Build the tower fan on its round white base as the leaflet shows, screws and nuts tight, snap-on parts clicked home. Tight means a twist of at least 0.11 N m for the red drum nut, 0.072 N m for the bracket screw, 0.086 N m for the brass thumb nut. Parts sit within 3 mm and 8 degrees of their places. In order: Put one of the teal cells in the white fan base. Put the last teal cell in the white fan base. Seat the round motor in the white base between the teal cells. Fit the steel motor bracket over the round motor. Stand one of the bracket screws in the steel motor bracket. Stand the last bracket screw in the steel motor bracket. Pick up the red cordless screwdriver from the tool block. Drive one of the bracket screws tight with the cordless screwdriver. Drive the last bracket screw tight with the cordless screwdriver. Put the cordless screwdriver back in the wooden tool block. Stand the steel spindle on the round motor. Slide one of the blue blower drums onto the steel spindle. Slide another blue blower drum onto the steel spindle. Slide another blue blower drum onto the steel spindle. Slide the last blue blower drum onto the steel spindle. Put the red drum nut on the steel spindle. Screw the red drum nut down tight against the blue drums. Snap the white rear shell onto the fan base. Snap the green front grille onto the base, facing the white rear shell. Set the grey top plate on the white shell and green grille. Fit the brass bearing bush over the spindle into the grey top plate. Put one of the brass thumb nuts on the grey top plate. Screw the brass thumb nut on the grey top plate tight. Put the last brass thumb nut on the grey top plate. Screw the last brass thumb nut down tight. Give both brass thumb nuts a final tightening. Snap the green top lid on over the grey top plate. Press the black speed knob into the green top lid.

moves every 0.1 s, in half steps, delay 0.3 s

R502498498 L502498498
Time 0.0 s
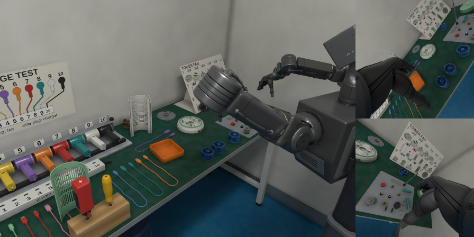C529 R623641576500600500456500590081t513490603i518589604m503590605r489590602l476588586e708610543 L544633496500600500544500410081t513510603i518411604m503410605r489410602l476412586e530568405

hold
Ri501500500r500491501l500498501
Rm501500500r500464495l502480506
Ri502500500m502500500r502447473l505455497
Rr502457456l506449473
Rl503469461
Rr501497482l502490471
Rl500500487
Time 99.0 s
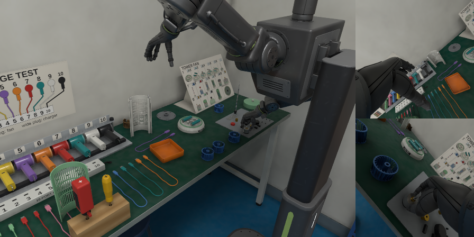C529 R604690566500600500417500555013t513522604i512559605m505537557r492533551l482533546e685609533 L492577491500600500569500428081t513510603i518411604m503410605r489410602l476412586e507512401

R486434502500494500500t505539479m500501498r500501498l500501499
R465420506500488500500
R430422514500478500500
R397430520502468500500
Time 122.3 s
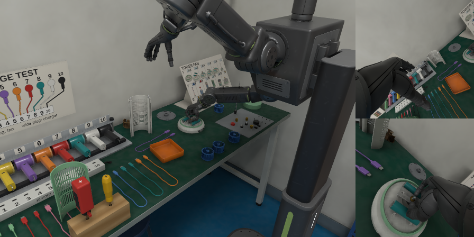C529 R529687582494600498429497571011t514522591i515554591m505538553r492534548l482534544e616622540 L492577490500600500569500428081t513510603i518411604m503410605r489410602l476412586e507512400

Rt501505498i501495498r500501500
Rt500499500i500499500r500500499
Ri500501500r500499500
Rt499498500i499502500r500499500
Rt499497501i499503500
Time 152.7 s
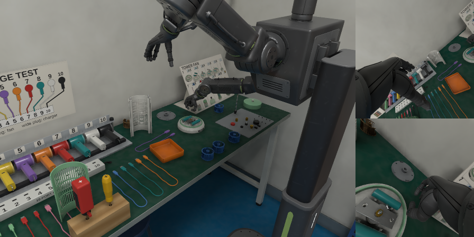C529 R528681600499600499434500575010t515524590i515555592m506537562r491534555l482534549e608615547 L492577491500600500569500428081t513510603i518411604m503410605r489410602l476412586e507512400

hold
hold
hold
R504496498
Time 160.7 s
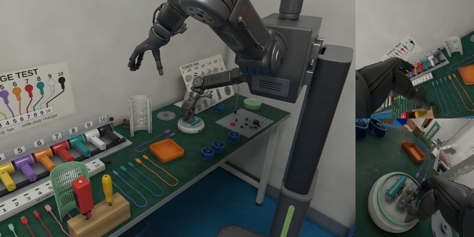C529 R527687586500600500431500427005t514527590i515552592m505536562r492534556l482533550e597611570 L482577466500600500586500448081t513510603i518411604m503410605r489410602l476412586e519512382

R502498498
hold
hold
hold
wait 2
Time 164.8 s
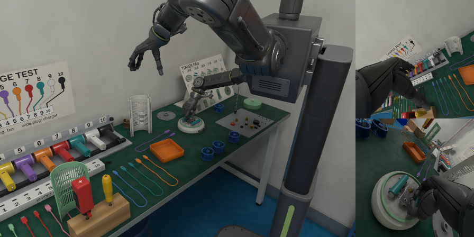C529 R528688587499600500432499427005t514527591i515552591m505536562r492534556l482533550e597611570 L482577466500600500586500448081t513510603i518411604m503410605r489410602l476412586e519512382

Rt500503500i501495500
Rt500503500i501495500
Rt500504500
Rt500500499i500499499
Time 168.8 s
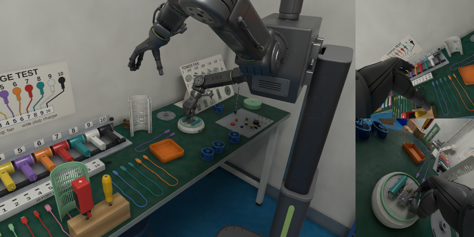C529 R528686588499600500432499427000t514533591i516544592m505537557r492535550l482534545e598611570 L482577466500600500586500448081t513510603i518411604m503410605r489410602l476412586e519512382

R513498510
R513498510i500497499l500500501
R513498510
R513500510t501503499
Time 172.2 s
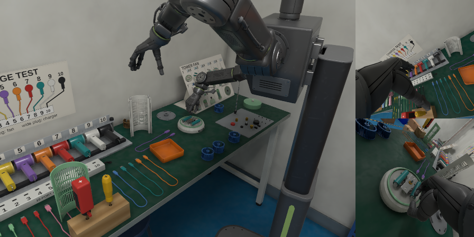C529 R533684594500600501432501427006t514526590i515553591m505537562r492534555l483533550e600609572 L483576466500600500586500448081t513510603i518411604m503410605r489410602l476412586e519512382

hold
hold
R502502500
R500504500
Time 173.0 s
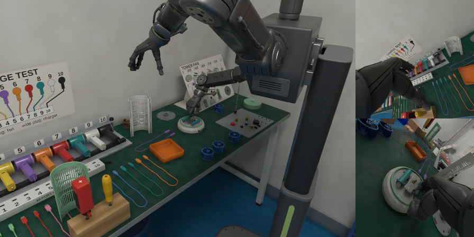C529 R533687594500600501432500427006t514526590i515553591m505537562r492534555l483533550e598610572 L482577466500600500586500448081t513510603i518411604m503410605r489410602l476412586e519512382

R506502497i499501501
R506500497
R508500497
R509500495
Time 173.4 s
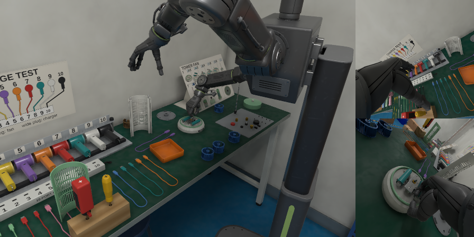C529 R533687594499600500431500427006t514526590i515552591m505537562r492534555l483533550e598610571 L482577465500600500586500448081t513510603i518411604m503410605r489410602l476412586e519512382

R511498495
R509498493
R509498495
R509498495
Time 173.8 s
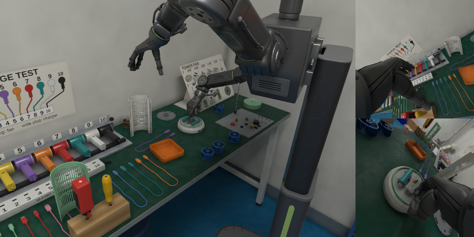C529 R534688593499600500431500427007t514526590i515553592m505537562r492534555l483533550e600610571 L482577466500600500586500448081t513510603i518411604m503410605r489410602l476412586e519512382

hold
hold
hold
R502498498
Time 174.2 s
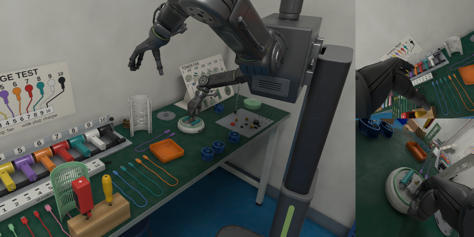C529 R535688593499600501431500427007t514526590i515553592m505537562r492534555l483533550e602611571 L482577466500600500586500448081t513510603i518411604m503410605r489410602l476412586e519512382

hold
hold
R504498498
R504498496
R504498496
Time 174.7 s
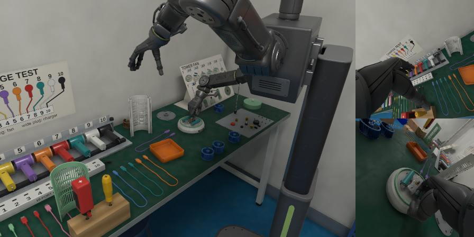C529 R536688592499600500431500427007t514526590i515553592m505537562r492534555l483533550e603611571 L482577466500600500586500448081t513510603i518411604m503410605r489410602l476412586e519512382

hold
R502494498
R502490498
R496488498500504500500
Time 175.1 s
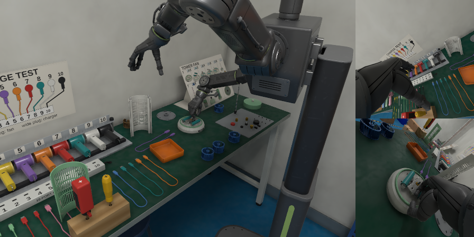C529 R536687592499600500431500427007t514526590i515553592m505537562r492534555l483533550e603611571 L482577466500600500586500448081t513510603i518411604m503410605r489410602l476412586e519512382

R491488493498510500500
R482492486498522500500
R474494479498530500500
R469498476500536500500e515510492
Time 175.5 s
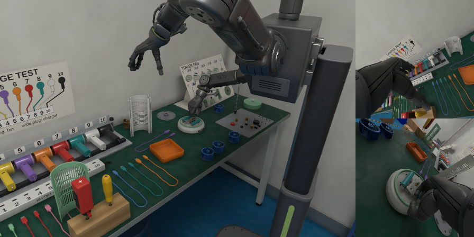C529 R536686592499600500431500428007t514526590i515553592m505537562r492534555l483533550e604611572 L482577466500600500586500448081t513510603i518411604m503410605r489410602l476412586e519512382

R467498476500538500500
R476498481500528500500
R487498488
R496498496500506502500
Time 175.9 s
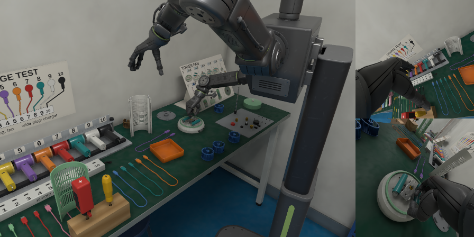C529 R531686589500600500420500440007t514526590i515553592m505537562r492534555l483533550e606612571 L482577466500600500586500448081t513510603i518411604m503410605r489410602l476412586e519512382

hold
hold
hold
R502500498
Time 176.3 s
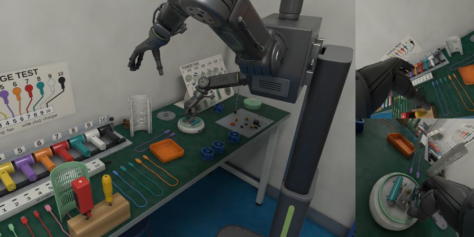C529 R529686587500600500414500448007t514526590i515553592m505537562r492534555l483533550e608613570 L482577466500600500586500448081t513510603i518411604m503410605r489410602l476412586e519512382

R502504498
R502508498
R502508500502500500500
R502506500
hold
R502502498
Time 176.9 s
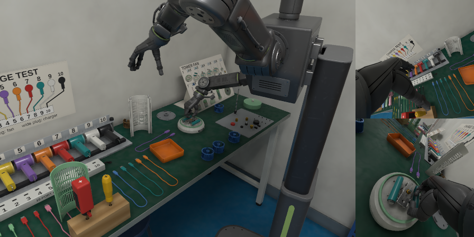C529 R529686587500600500414500448007t514526590i515553592m505537562r492534555l483533550e607613570 L482577466500600500586500448081t513510603i518411604m503410605r489410602l476412586e519512382

R502502498
R502502498
R502502500
R502502500
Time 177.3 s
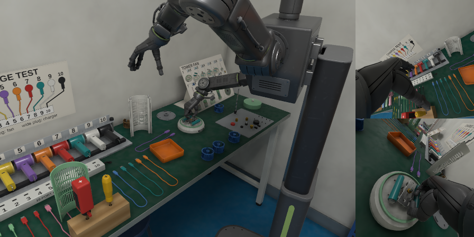C529 R529687587500600500414500448007t514526590i515553592m505537562r492534555l483533550e607614569 L482577466500600500586500448081t513510603i518411604m503410605r489410602l476412586e519512382

R502498500
hold
hold
hold
Ri500499500
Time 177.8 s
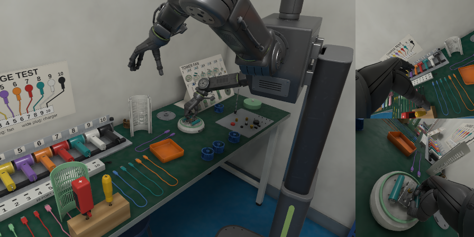C529 R529687587500600500414500448007t514526590i515553592m505537562r492534555l483533550e607614569 L482577466500600500586500448081t513510603i518411604m503410605r489410602l476412586e519512382

hold
Rt500502501i500497500
Rt500504501i500495500
Rt500504500i500495500
Rt500504500i501495500
Ri501495500
Rt500503500i501495500
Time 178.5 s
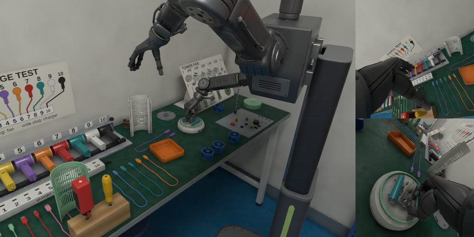C529 R529687587500600500414500448002t514528591i515549592m505537562r492534555l483533550e607614569 L482577466500600500586500448081t513510603i518411604m503410605r489410602l476412586e519512382

Rt500504499i500496499
R502500498
Rt500500499
Rt501503498i501496497m500500499r500500499l500500499
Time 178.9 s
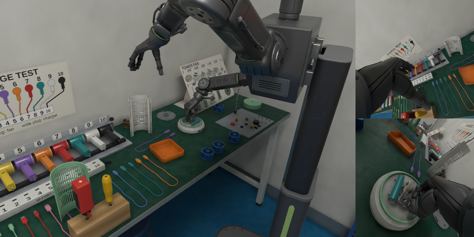C529 R529687587500600500414500448000t514532591i516544592m505537562r492534555l483533550e607614569 L482577466500600500586500448081t513510603i518411604m503410605r489410602l476412586e519512382

Rt501504498i501495497m500500497r500500497l500500498
R502500500
Rm500500497l500500498
Rm500500497r500500498l500500498
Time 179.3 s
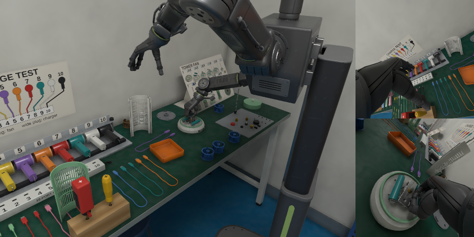C529 R529688587500600500414500448000t514532590i516543592m506537562r492534555l482533550e607614569 L482577466500600500586500448081t513510603i518411604m503410605r489410602l476412586e519512382

Rr500500498
Rm500500497r500500498l501500498
hold
Rm500500498r500501498l500501498
R502502498
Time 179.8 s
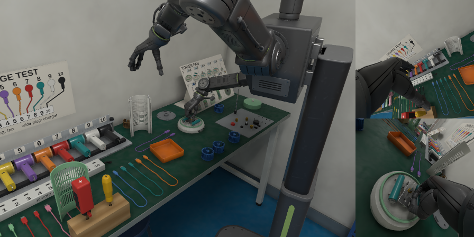C529 R529688587500600500414500448000t514532590i516543592m506537557r492534551l482533547e607614569 L482577466500600500586500448081t513510603i518411604m503410605r489410602l476412586e519512382

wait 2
R502500500m500501499r499501499l500501499
R502498500
R502496500498500500500
R504496502
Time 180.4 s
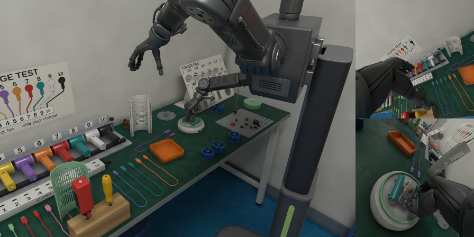C529 R529688587500600500414500448000t514532591i516543592m506537555r492535549l482534544e607614569 L482577466500600500586500448081t513510603i518411604m503410605r489410602l476412586e519512382

R505496505
R509496507
R511496509
R511498509
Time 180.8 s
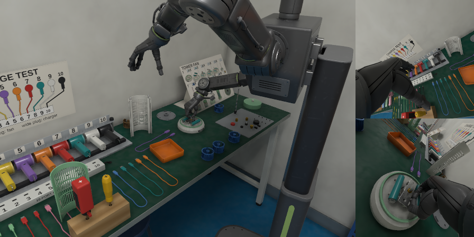C529 R529687587500600500414500448000t514532591i516543592m506538554r491535548l482535544e607614569 L482577466500600500586500448081t513510603i518411604m503410605r489410602l476412586e519512382

R511498511
R511500509
R509500509
R507502505
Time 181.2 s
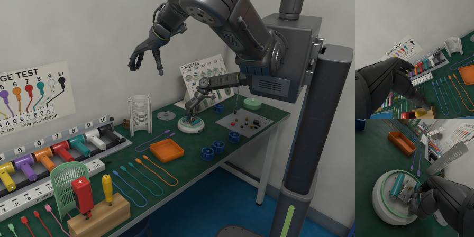C529 R531687589500600500414500448000t514532591i516543592m506538554r491535548l482535544e607613570 L482577466500600500586500448081t513510603i518411604m503410605r489410602l476412586e519512382

hold
hold
hold
Rt501504498i501497499
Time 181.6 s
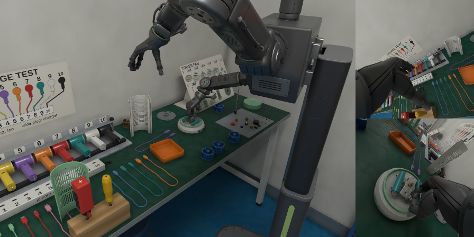C529 R532687591500600500414500448000t514532591i516543592m506538554r491535548l482535544e608613570 L482577466500600500586500448081t513510603i518411604m503410605r489410602l476412586e519512382

Rt500501499i500499499
R502500500t500499500i500501500
Rt500498500
Rt500497500i500503500
Rt500494500i499509500m500499504r500500501l500498502
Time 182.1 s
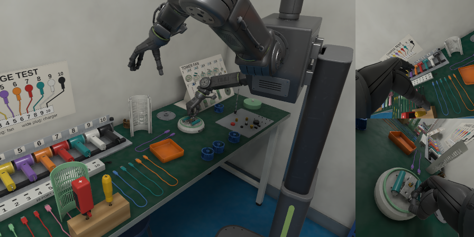C529 R532687591500600500414500448000t514532591i516543592m506538554r491535548l482535544e608613570 L482577466500600500586500448081t513510603i518411604m503410605r489410602l476412586e519512382

Rt500496500m500500505r501497503l500499502
Rt500498500i499507500m500500505r500499505l501498503
Rm499500505l501499504
Ri499503501
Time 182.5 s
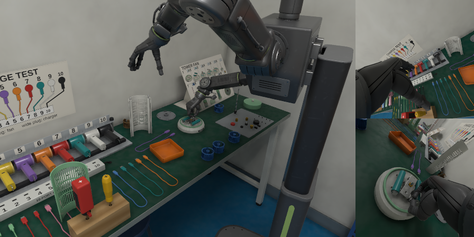C529 R532688591500600500414500448001t514528591i516546591m506537555r491535548l482534544e608613570 L482577466500600500586500448081t513510603i518411604m503410605r489410602l476412586e519512382

Ri499503501r500500502
Rm500500501l500500501
Rr500500502l500500501
Ri499503502
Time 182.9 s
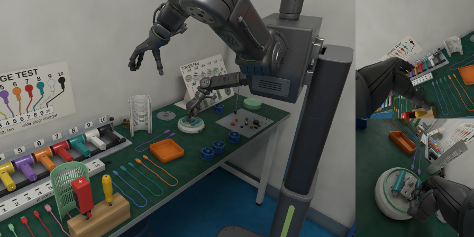C529 R532688591500600500414500448005t514526591i515552591m505537562r491534553l482532549e608613570 L482577466500600500586500448081t513510603i518411604m503410605r489410602l476412586e519512382

Rr500500501
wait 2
R500500498500496500500
R500500498502488500500
R502500498502480500500
R502502498502476500500
R502502498500478500500
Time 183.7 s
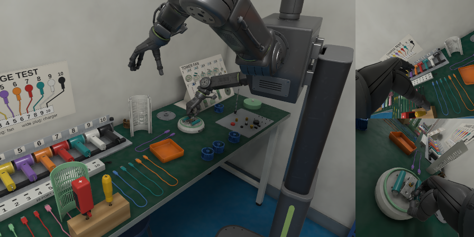C529 R532687591500600499415500447006t514526591i515552591m505537562r491534555l482532550e608613570 L482577466500600500586500448081t513510603i518411604m503410605r489410602l476412586e519512382

R502504498
R502504500i499500501
R502506500
R502506500i499500500
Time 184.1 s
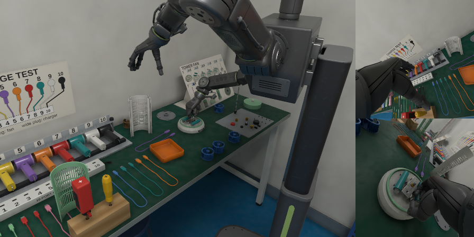C529 R532688590500600500422500437007t514526591i514554592m505537562r491534555l482532550e604612570 L482577466500600500586500448081t513510603i518411604m503410605r489410602l476412586e519512382

Ri499499500
R502498500
Ri500499500
Ri500499499
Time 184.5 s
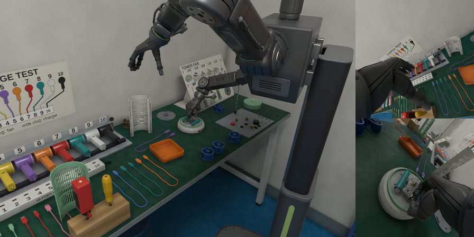C529 R532689590499600500423499436007t514526591i514554593m505537562r491534555l482532550e603612570 L482577465500600500586500448081t513510603i518411604m503410605r489410602l476412586e519512382

Ri500498499
R502500500i500498499
Ri500498499
Rt500503500i500495499
Rt500504500
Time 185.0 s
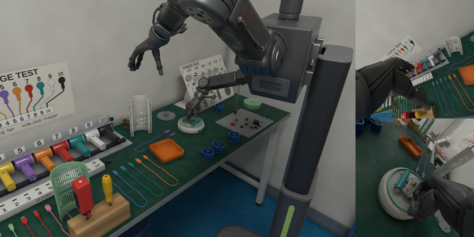C529 R532688590500600500423500436006t514526591i515554592m505537562r491534555l482532550e603612570 L482577466500600500586500448081t513510603i518411604m503410605r489410602l476412586e519512382

Ri500495500
Rt500503500i500495500
Rt500503500i500495500
Rt500503500i501495500
Rt500504500
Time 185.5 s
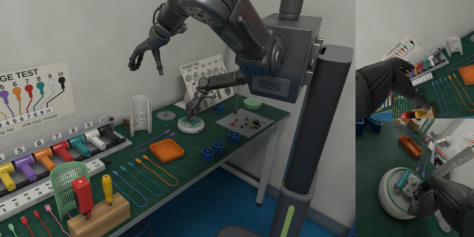C529 R532689590500600500423500436001t514529591i515549592m505537562r491534555l482532550e603612570 L482577466500600500586500448081t513510603i518411604m503410605r489410602l476412586e519512382

Rt500501499i500498499
Rt501502498i501497498m500500498r500500498l500501499
Rt501501498i500498498m500500497l500500498
Rt501503498i501497498r500500497
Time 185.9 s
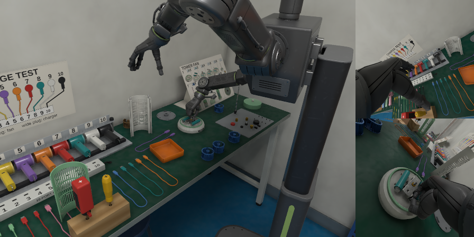C529 R532689591500600500423500436000t514532591i516545593m505537562r491534555l482532550e603612570 L482577466500600500586500448081t513510603i518411604m503410605r489410602l476412586e519512382

Rm500500497l501500498
Rt500503499i500497499r500501498
hold
hold
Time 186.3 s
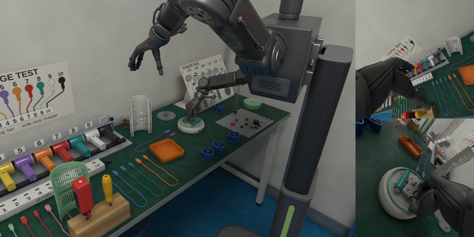C529 R532689591500600500423500436000t515532590i516544592m505537560r492534554l482533548e603612570 L482577466500600500586500448081t513510603i518411604m503410605r489410602l476412586e519512382

hold
hold
hold
hold
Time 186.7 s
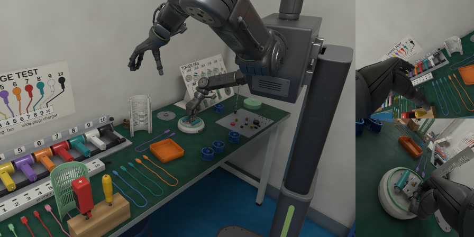C529 R532689591500600500423500436000t514532590i516544592m505537557r492535552l483533547e603612570 L482577466500600500586500448081t513510603i518411604m503410605r489410602l476412586e519512382

hold
R502494498
R502486498
R502470498502502500500r500500499l500501499
R508458497504508500500
R521462490510528499500
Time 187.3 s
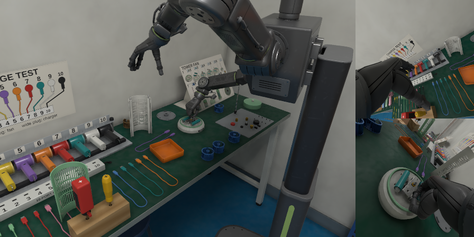C529 R532688590500600500423500436000t514533590i516543591m505537557r492535552l483533547e603612570 L482577466500600500586500448081t513510603i518411604m503410605r489410602l476412586e519512382

R536474482516550500500
R548486471522568501500t500502499i500497498
R554492466526578503500t501503499i501497498m500500499
R555496462528582505500r500500499l500500499e606528442
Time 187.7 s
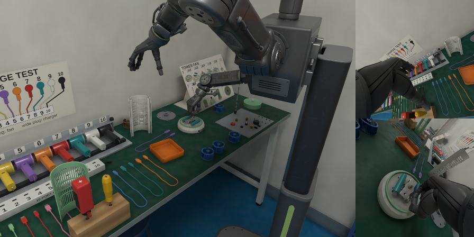C529 R533683590500600503420502440000t514533590i516543591m505537557r492535551l482534546e610612572 L482577466500600500586500448081t513510603i518411604m503410605r489410602l476412586e519512382

R553496462527584507500t501504499i501496498m500500498r500501498e586548405
R553496464529588507500t500502499i500498499m500500499r500500499e565564373
R554498468530590505500e544568348
R558502473530590504500t500502499m500500501r500500501l500500501
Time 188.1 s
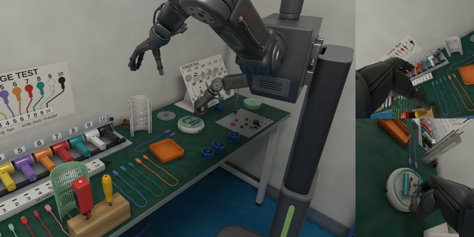C529 R543682585505598517402508483000t515534590i517543591m505537556r492535550l482534545e629614568 L482577466500600500586500448081t513510603i518411604m503410605r489410602l476412586e519512382

R559508475530586500500r500500501
R555524474527574497500
R549540474521560494500m500500501e480524393
R541558475515546494500e482514433
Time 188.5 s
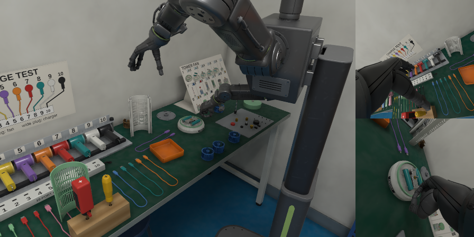C529 R551682580513595528405504531000t514534590i516543591m505537556r492535550l482534545e638624547 L482577466500600500586500448081t513510603i518411604m503410605r489410602l476412586e519512382

R535564476511534493500e484508466
R524552483507522495500t501501499e488504484
hold
hold
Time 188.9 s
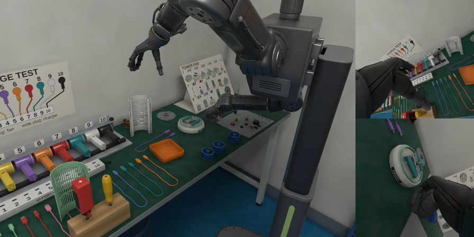C529 R559688577525592532421500561000t514534590i516543591m505536557r492535551l482534546e636629528 L482577465500600500586500448081t513510603i518411604m503410605r489410602l476412586e519512383

hold
hold
hold
hold
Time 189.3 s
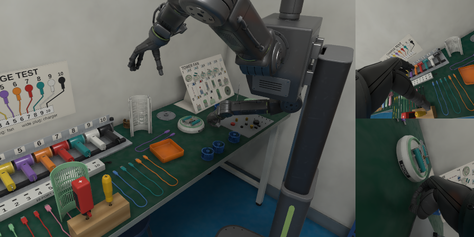C529 R561693575529590532425500566000t515533590i516543591m505537557r492535551l482534546e635629526 L482577466500600500586500448081t513510603i518411604m503410605r489410602l476412586e519512382

hold
R502500502
hold
Rt500502500
hold
R502500500
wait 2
R501468506493476509500i500499499m500500501r500500501
R498438514488454519500t500498500i500504500m500500502r500500502l501499502
R483424522481434524500t500494500i499508500m500500504r500498503l501499503
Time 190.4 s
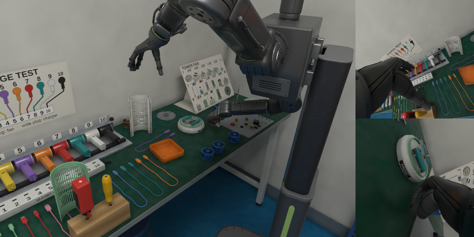C529 R561693575529590532425501566000t515533590i516543591m505537557r492535551l482534546e635629526 L482577466500600500586500448081t513510603i518411604m503410605r489410602l476412586e519512382

R466432528477428523500t500493500i499509500m500500504r500498503
R442454533471424521500r500499502
R425472539470424519500m500500502l500500502
R420484543470432517500r500501501
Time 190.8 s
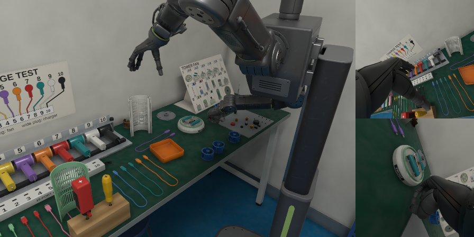C529 R559687577516594531414498551000t515531590i516546591m505536559r492534553l482533548e643625535 L482577465500600500586500448081t513510603i518411604m503410605r489410602l476412586e519512382

R429490542472440515500
R439492543476448513500
R450496545480456512500e409420602
R456502547485464508500
